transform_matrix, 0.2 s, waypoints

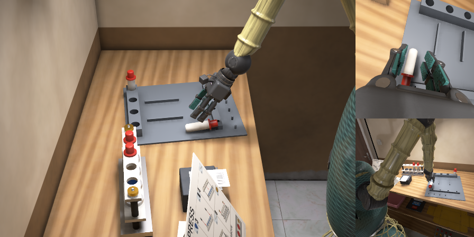R 666 -211 94, 51 25 -82, 43 -90 0, 44. Base. Camera 200 1129 1088, 31 -75 -59, -93 -37 -2
matrix: 0.744 0.427 0.513 0.666 0.350 -0.904 0.246 -0.211 0.569 -0.004 -0.822 0.094; gripper: 0.044
base: 0.000 0.000 0.000

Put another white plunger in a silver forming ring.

matrix: 0.740 0.427 0.520 0.667 0.351 -0.904 0.244 -0.210 0.574 0.002 -0.819 0.075; gripper: 0.041
